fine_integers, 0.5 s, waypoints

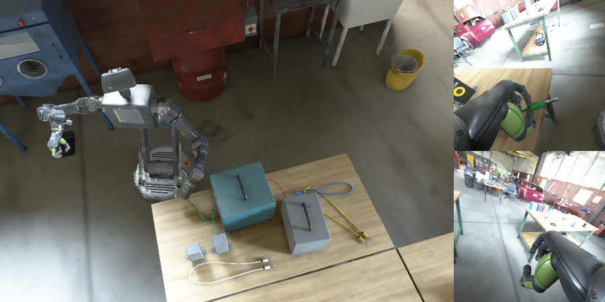R 403 -301 338, 34 24 -91, 91 -34 25, 16, tips 17 25 106, 17 68 107, 6 44 74, -10 40 66, -22 39 59. L 483 342 59, -15 -24 -96, -85 53 0, 0, tips 18 -36 106, 22 -54 108, 7 -45 62, -10 -42 56, -22 -42 51. Base. Camera 1308 817 2040, -50 -10 -86, -9 99 -6
40308,-30077,33775,24722,18029,6694,1564,1712,2527,10616,1734,6786,10736,604,4396,7439,-968,4001,6617,-2150,3898,5934,48326,34220,5928,14020,-25225,2051,0,1760,-3554,10584,2153,-5389,10783,684,-4515,6235,-969,-4154,5613,-2205,-4208,5082,0,0,0

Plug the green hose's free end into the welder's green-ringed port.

40214,-30074,33793,24710,18021,6702,1579,1740,2512,10703,1750,6861,10754,602,4432,7501,-969,4004,6600,-2136,3893,5920,40818,33821,10792,18307,-22436,3199,0,1944,-5312,9582,2222,-3731,9619,684,-4519,6227,-1066,-4291,5527,-2167,-4190,5088,-2,3,-1
